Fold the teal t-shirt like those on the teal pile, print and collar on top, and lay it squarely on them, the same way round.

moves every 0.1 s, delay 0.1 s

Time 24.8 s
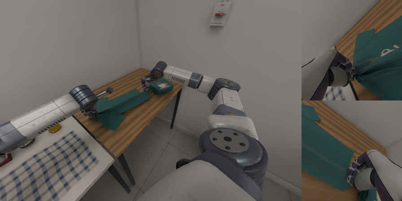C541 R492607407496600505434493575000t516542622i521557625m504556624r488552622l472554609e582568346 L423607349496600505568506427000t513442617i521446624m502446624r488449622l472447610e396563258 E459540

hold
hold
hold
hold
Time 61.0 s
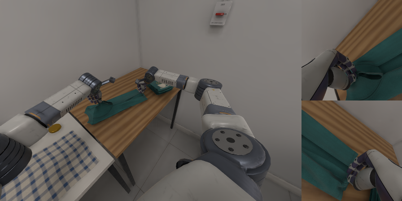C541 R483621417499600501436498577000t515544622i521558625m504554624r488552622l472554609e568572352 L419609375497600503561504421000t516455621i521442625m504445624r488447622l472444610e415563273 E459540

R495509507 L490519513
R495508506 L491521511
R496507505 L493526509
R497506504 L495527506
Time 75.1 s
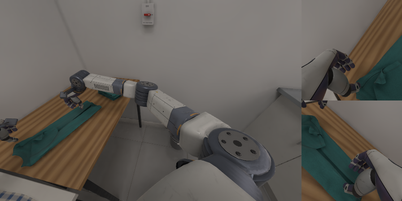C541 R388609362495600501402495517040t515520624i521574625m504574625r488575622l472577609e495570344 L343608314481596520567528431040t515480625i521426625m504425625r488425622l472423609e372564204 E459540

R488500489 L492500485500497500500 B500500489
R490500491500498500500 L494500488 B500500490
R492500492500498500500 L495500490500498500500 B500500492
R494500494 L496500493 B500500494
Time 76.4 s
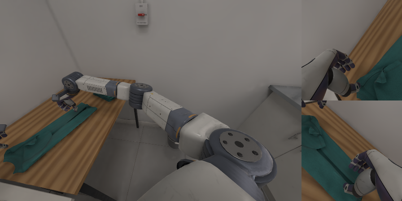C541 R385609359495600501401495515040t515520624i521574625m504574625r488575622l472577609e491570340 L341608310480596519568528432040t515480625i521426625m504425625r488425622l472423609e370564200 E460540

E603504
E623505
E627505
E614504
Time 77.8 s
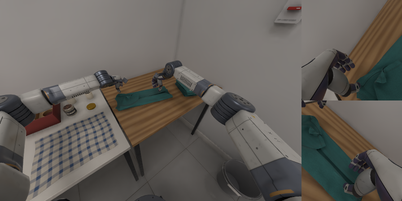C543 R512608404497600504443495582040t515520624i521574625m504574625r488575622l472577609e572569314 L446607402500596528499528404040t515480625i521426625m504425625r488425622l472423609e388564304 E506542

R473504489500494499500 L496505504497511501500
R469505487500494499500 L495506504496512502500
R466505486500493499500 L495506504496514502500
R464505484500492499500 L496506505496516502500
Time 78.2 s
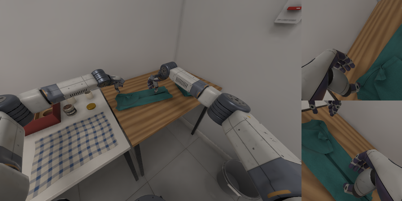C543 R503610400498600504437495578040t515520624i521574625m504574625r488575622l472577609e569570315 L445609403502597524485524404040t515480625i521426625m504425625r488425622l472423609e387563304 E506542

R461506483500491499500 L495506505495517502500
R458506482500491498500e479500500 L495506506495518503500
R457507482500491498500e477491502 L494507506495518503500
R457506482500491499500e478484502 L494507506495518502500
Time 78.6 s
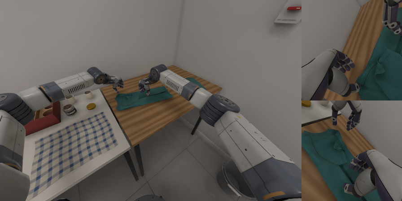C543 R488612393499600504428497570040t515520624i521574625m504574625r488575622l472577609e561571315 L443611405503599517463517409040t515480625i521426625m504425625r488425622l472423609e388563305 E506542

R458506482500491499500e475489501 L495508505495518502500
R459506482500491499500e472497499 L496507505495518503500
R460506483500491499500 L496507506496518503500
R462506484500492499500 L496506505496517502500
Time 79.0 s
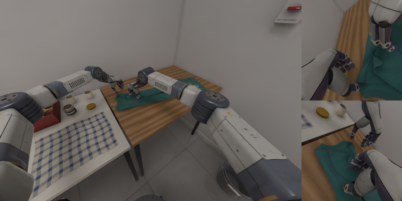C543 R471615386501600504420498560040t515520624i521574625m504574625r488575622l472577609e551567315 L441614407503600509441509420040t515480625i521426625m504425625r488425622l472423609e393565309 E506542

R464506484500493499500 L496507504496515502500
R468505486501493499500 L496505504496514502500
R472504488501494499500 L497505504497512502500
R477503490500495499500 L498504503497510502500
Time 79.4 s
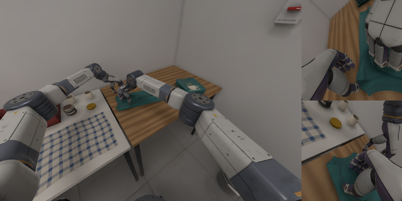C543 R457617380502600504414499551040t515520624i521574625m504574625r488575622l472577609e539569313 L439617408502600503425503434040t515480625i521426625m504425625r488425622l472423609e401567314 E506542

R486502493 L499503502498506501500
R494501497
hold
hold
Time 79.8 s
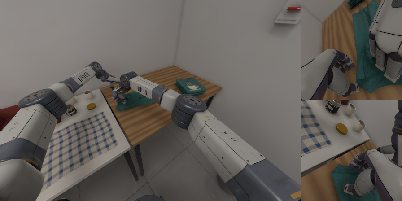C543 R450618377503600504412500547040t515520624i521574625m504574625r488575622l472577609e533569312 L439618409501600500419500441040t515480625i521426625m504425625r488425622l472423609e407567317 E506542

hold
R500510501501500501500 L500510499501500500500
R499520502501500502500 L501520499502500499500
R499524502 L501524499
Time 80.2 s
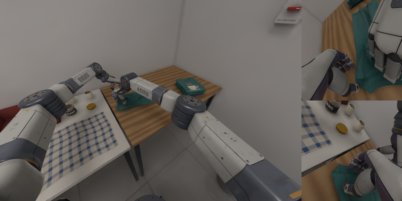C543 R450620377502600505412499547040t515520624i521574625m504574625r488575622l472577609e533570312 L439620409501600501419501441040t515480625i521426625m504425625r488425622l472423609e406568317 E506542

R499521501 L501521500
R500516500 L500516500
R500512500 L501512499
R500508500 L500508500
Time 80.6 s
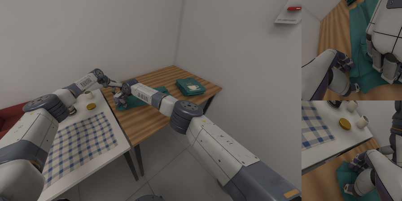C543 R450628378501600505412498547040t515520624i521574625m504574625r488575622l472577609e532574310 L439628409501600501419502441040t515480625i521426625m504425625r488425622l472423609e406573316 E506542

R500506500 L500506500
R500505500 L500505500
L500504500
R500504500
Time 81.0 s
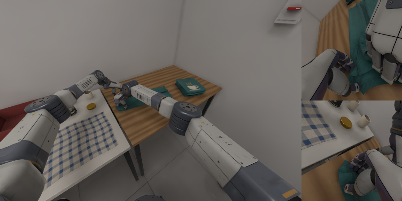C543 R450630378501600506412498547039t514520624i521574625m504574625r488575622l472577609e531576310 L439630409502600502419502441040t515480625i521426625m504426625r488425622l472423609e407574317 E506542

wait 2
Rt501503500i500499500m500499500r500495500l500495500 Lt500494499i500501500m500501500r500506500l501506500
R500504501500500501500t502510499i500496500m500497500 Lt501488498i500505500m500502500
Rt502516497i499492499m500496499 Lt501482496i500508499m500504499
Rt502517497i499492499m500495499r500498500l501497500 L500503500499500500500t501484496i500509498m500504499r500502500l500502500
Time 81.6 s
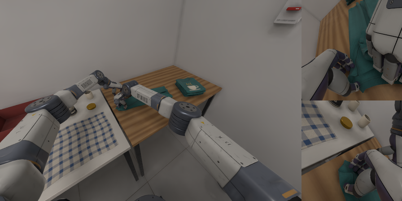C542 R450630378501600506412498547037t514522624i521573625m504573625r488571622l472573609e531576310 L439630409502600502419503441034t515476624i521427625m504426625r488429622l473428609e407574317 E506542

Ri500493499m500496499r500497500l501496500 Lt500492498i500506499m500504499r500502500l500502500
Rt501503500i500497500m500497500r500496500l500496500 L499503500t500500501i500502500m500502500r500503500l500503500
Rt500497501i500499500r500495500l500496500 Lt499505502i500500501r500503500
Ri500501500r500497500 Lt500505502m500500501
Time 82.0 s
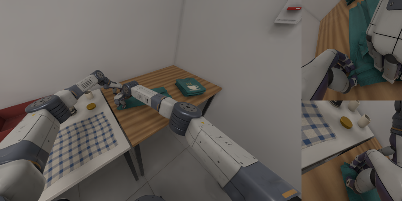C543 R450630378500600506412498547015t515537621i521565624m504568624r488567622l473569609e531576310 L439630409502600502419503441016t516463621i521433624m504431624r488432622l473430609e407574317 E506542

Rt500493502i500502500r500501500l500501500 Lt500507502i500499501r500499500l500499500
Rt500490503i501502501m500500501r500503500l500503500 Lt500504501m500499500r500501500l500502500
Rt500492503i500503501m500501501r500499500l500499500 Lt500496500i500502500m500501500r500502500
Rt501500501i500499500m500499500 Lt500490498i500505499m500502500
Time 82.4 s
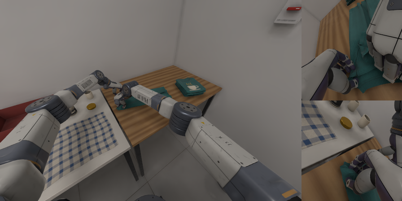C542 R450630378500600506412497547019t515534622i521567625m504568625r488566622l472568610e531576310 L439630409502600502419503441023t516470624i521433625m504431625r488433622l473432609e407574317 E506542

R501503501t501507499i500495499m500497499r500496500l500496500 Lt500492498i500504499
Rt502512496i500492498m500496498 Lt501490496i500507498m500504499r500502500l500502500
Rt502512496i500493498m500496499 Lt501492497
Rt501509497i500495499r500499500l500498500 Lt501493498i500506499m500503499
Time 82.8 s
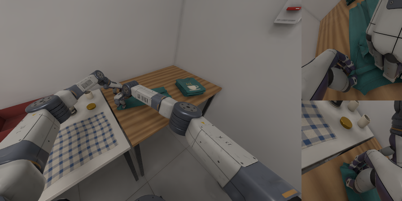C543 R450630378500600506412498547012t515537622i521563624m504565624r488563622l472565610e531576310 L439630409502600502419503441011t516460621i521436624m504433625r488436622l473434609e407574317 E506542

Rm500498500r500499500 L499502500
R500501500i500497500m500498500r500498500 Lt500496499m500502500r500501500l500501500
Rt501504499i500496499m500498500r500498500l500499500 Li499505499r500502500l500502500
Rt501505499m500498500r500498500l500498500 Lt500496499m500502500
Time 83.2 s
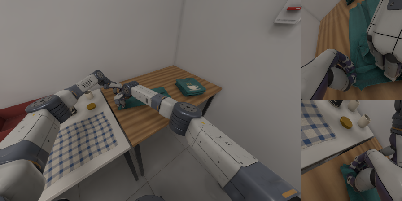C543 R450630378500600506412497547004t516543620i521561624m504563624r488562622l472563610e531576310 L439630409502600502419503441003t516456620i521439624m504436624r488438622l473436609e407574317 E506542

Rm500498500r500498500 Lt501496499i500505499m500502500r500502500l500502500
Ri499495499m500497499 Lt501495499i500505499
Rt501506498r500498500l500499500 Li500506499m500502500r500502500l500502500
Rl500499500 Lt501495498
Ri500494499 Lt501494498i500507498m500502500r500502500l500502500
Rm500498500r500499500l500499500 Lm500503500
Rt501507498 Lt501493498
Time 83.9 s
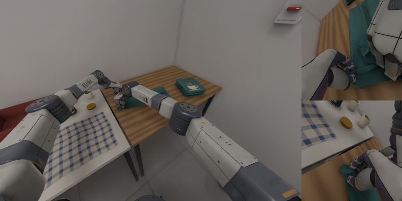C543 R450630378500600506412497547002t516543621i521560625m504561624r488559622l472561610e532576310 L439630409502600502419503441000t516455621i521440625m504439624r488442622l472440609e407574317 E506542

Ri500494498m500497500r500498500l500499500 Li499507498m500502499r500501500l500501500
Rt501508497l500499500 Li499508498m500502499r500501500l500501500
Ri500493498m500496499l500498500 Lt501493497r500502500l500502500
Rr500498500 Lt501492497m500503499
Rt501508497 Li500508497
Rt501509497
Li500509497
hold
Ri499492498
Rl500499500
hold
R499500500t501510496i500492497m500496499r500498499 L499501500
R499497500 L499498500e498494500
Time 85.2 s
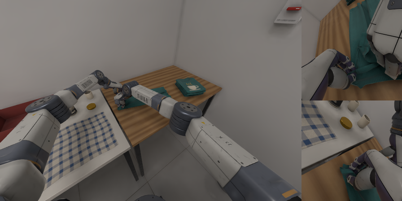C543 R450630378500600506412497547002t516543622i520560625m504559625r488557622l472557610e532576310 L439630409502600502419503441000t516455622i522441625m504441624r488444622l472442609e407574317 E506542

R498492500 L499493500
R499487500e502490503 L500488500
R500481500 L500482500
R501477500 L500477500r500501500
